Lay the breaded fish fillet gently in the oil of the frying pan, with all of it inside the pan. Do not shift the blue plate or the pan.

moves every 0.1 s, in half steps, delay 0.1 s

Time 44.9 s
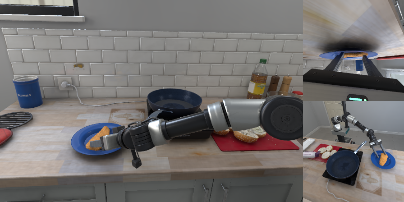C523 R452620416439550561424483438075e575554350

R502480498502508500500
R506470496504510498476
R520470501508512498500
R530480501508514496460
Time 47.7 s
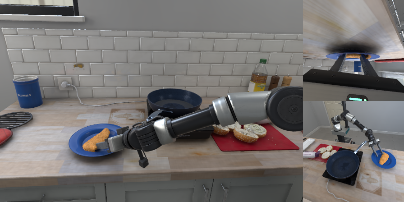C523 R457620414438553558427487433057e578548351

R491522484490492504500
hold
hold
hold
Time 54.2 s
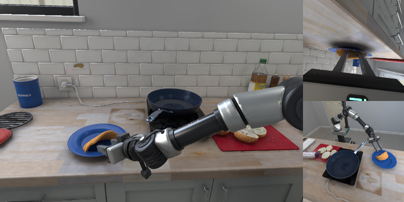C523 R459615404441545567425500434036e576541339

R485520537490504494500
R481520533492504494500
R475518525494502496500
R469516519496500496500
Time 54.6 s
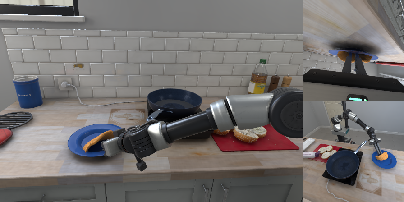C523 R457618412446552566423500437013e574548344

R466510513
R464506509498500498500
R466508503
R474514503
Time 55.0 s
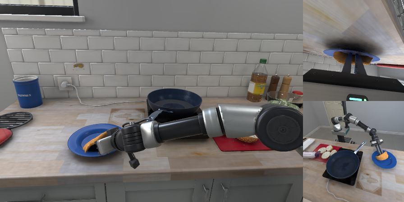C523 R450621414447554565422500437013e570562345

R484520501
R492522502
R502524504
R510524508
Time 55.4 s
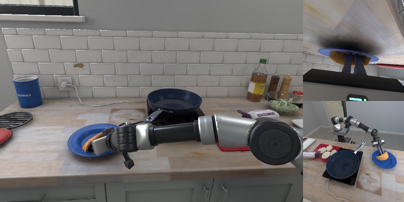C523 R448621415447554566422500437013e568566345

R518524511
R520524511
R516524509
hold
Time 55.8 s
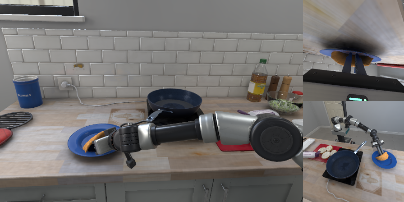C523 R449621416446553566423500437013e570564346

hold
hold
R496522496486500505500
R488522492480500511500
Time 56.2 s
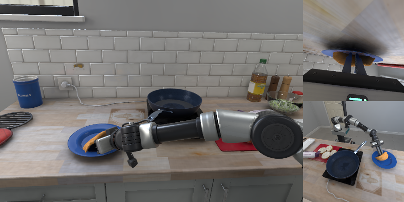C523 R450621417446553566423500437013e570563346

R484526487480500511500
R485532483
R487536483
R485542481496498496505
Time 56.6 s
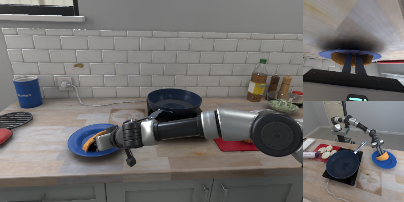C523 R449621417443554562422490438014e570564347

R483546479496498496500
R494548490496500496506
R492550488
R494552490492500496505
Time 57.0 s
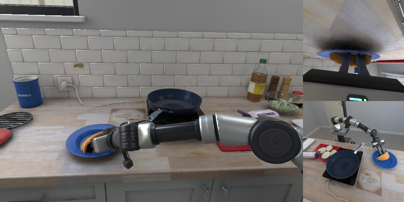C523 R446621415443553563422491438024e569566346

R492552488
R494552490490500498506
R492550488
R494550490488498500506
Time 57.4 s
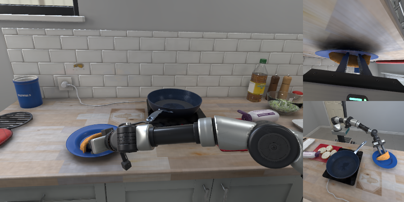C523 R445621414444552564422492438035e568569344

R492548488482498503500
R494546490478498507506
R492546488478498511500
R494544490478498509507
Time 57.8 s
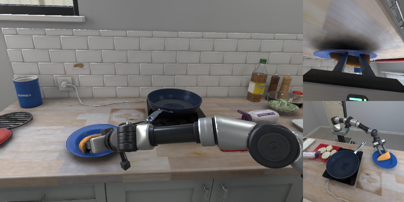C523 R444621413442553562423487438046e568568345

R492546488480496507500
R494546490482498503507
R490548488486496501500
R492548488488498500508
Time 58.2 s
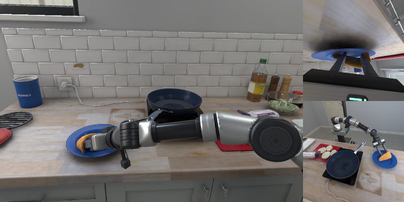C523 R444620413439553559424480438057e570566347

R491548486490496500500
R492548488490496500508
hold
hold
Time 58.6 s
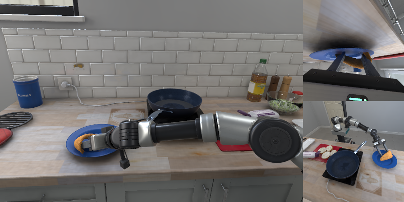C523 R443619412438553558424479438067e569566346

hold
hold
hold
R502550494490498498500
R508548496490500498494
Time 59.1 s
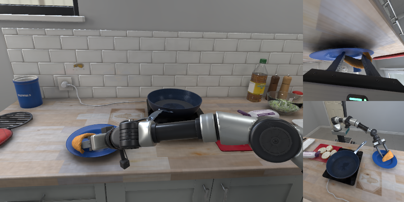C523 R443619412438553558425479438067e569566346

R514552497494500494500
R520554495498500488486
R518556489501498486500
R517556485498498488500
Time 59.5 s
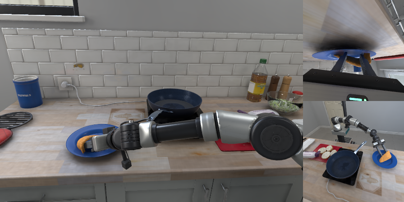C523 R444620413439552560424483437051e570564346

R517554483490498494497e509496518
R511554484482498499504e511496520
R503552486480498501500e511504520
R504552488480498501508
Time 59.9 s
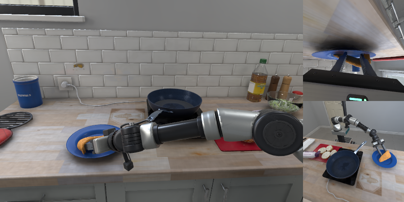C523 R445620411437551559426484435053e571562347

R503554486
R504554488484498497509
R503554486
R502554488486498495510
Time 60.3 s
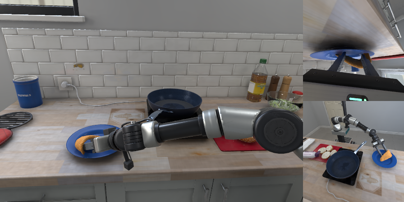C523 R444620410435552556427481434062e571561348

R501554486
R502554488486498495510
R501554486
R503554486486498497511
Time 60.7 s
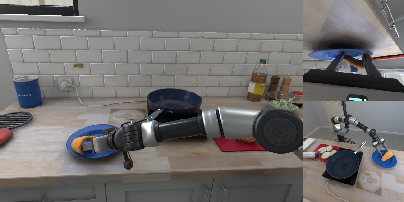C523 R443620410435552555428481433072e571561348

R501552484
R501554486486498497512
R501552484
R501554486486500495511
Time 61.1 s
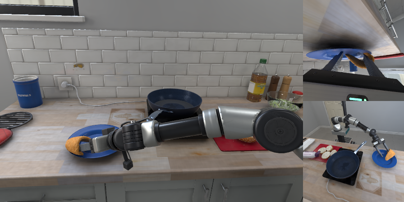C523 R443619409433551554429480432083e571561348

R499552486
R501554486486500495512
hold
R504554490
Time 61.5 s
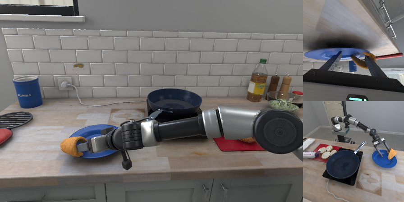C523 R442619408433552553430480432094e571561348

hold
hold
hold
hold
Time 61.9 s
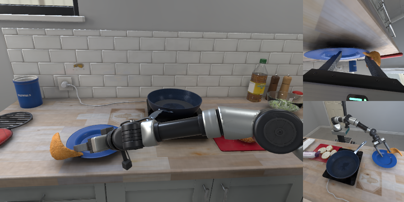C523 R442619408433552553430479432095e571561348

hold
hold
hold
hold
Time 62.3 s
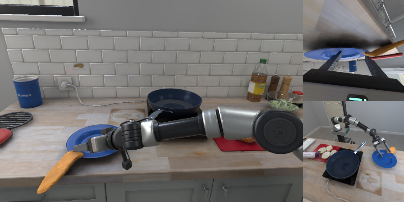C523 R442619407433552553430480432095e571561348

hold
hold
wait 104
R504536494492500498503
R502518496496500498500
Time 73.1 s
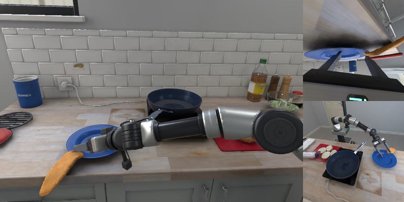C523 R442619407433552553430480432095e571561348

R504498494496500500500
R506480490496500504495
R507466478492500510500
R509456468489502514485
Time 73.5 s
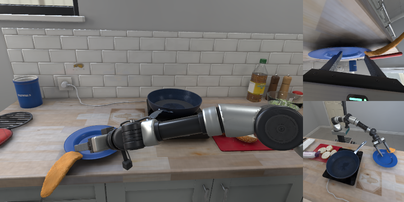C523 R442616406432551553430477432090e573556347

R512468454481506517500
R510478440475510521486e517442479
R508486434469512525500e515448477
R504490436467512525489
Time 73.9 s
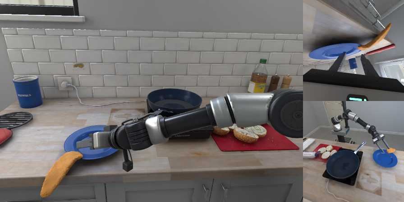C523 R444611397428549550431460440061e575546343

R500496442465512525500
R494500444465512525491
R492504452463514525500
R489510460465514523500
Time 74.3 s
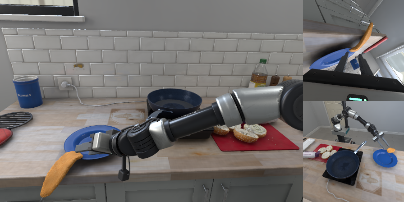C523 R444610388425548546434441453041e576542341

R487520472469512519500
R485528481475508515500
R486534491482506511500
R488532496486504507497
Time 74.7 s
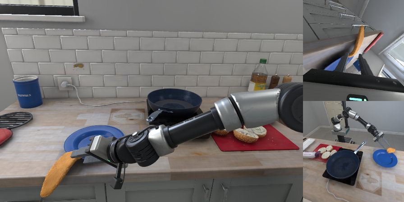C523 R441614383423547542439427470041e576543341

R492522498
hold
R498502500500500502500
hold
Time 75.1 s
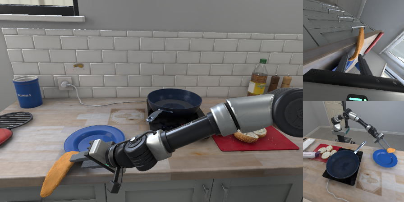C523 R440617383422547541440424474038e575546342

hold
hold
hold
R486500499500504502500
R474502501502506506500
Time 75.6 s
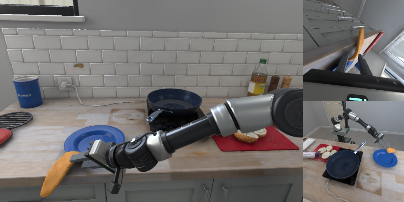C523 R440617383422547541441424474038e574547342

R464504503504508508500
R464502507506508508500
R462500509508508506500
R462500509510504502500
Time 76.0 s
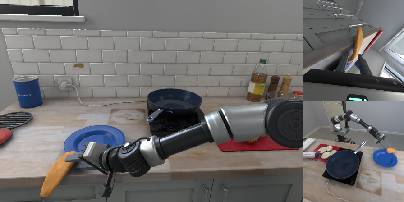C523 R435617383422543545443422476038e571553340

R468500511514500499500
R476500509520496493500
R484500503526492487500
R490502500529488483500
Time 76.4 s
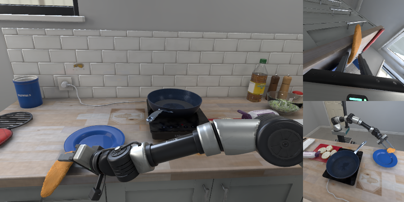C523 R429618385423540549442424470038e567562338

R494502498531486481500
R496504500531486481497
R498504498531486481500
R500504500529486481500
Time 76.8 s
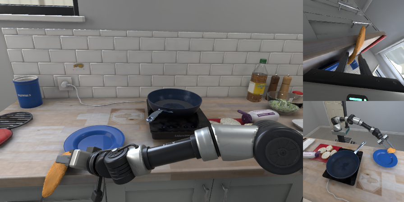C523 R428618385423539551437438453035e566564336

R500502500520490487500
hold
hold
hold
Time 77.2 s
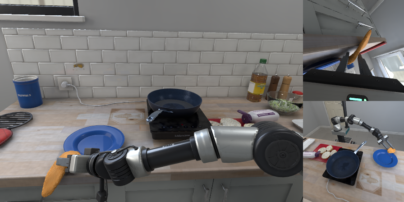C523 R428619385423539551436451441035e565564335

R500502498510494492497
R500504498520488487500
R500504498527482483500
R500504498527482481500
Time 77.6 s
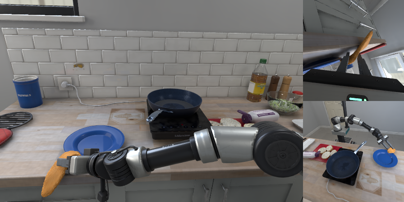C523 R428619384423539551436459435032e565564335

R502506500527482481500
R502506498527482481497
R502506498529480481496
R504506498529480481500
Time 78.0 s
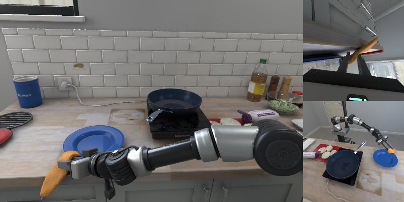C523 R428620384422540549440477423029e566563335

R504506500529480481500
R504508500527480481500
R502512500523484483500
R502518500519486485500
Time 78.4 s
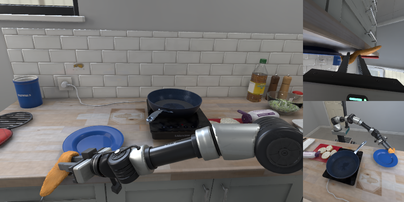C523 R429620384421540546448495415029e566562335

R502524500515490487500
R502530500510492488500
R504530502506496490500
R506528504502498492507
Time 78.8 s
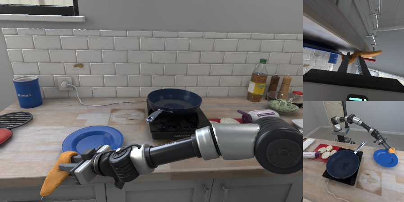C523 R428621385420541545454507412029e566563336

R508528506
R510528508500500494510
R510526506500500492500
R510526506500500492508
